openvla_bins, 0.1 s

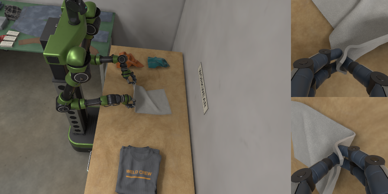R -103 65 1802, 45 39 81, -80 58 17, 0, tips 0 -6 146, 12 4 147, -12 5 147. L -104 -136 1936, 54 58 61, -45 81 -37, 0, tips 0 8 145, 12 -4 147, -12 -2 147. Base. Camera 2432, 10 -56 -82

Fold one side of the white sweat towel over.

127 128 129 128 128 128 0 128 128 128 128 128 128 128 128 128 127 128 129 128 128 128 0 128 128 128 128 128 128 128 128 128 128 128 128
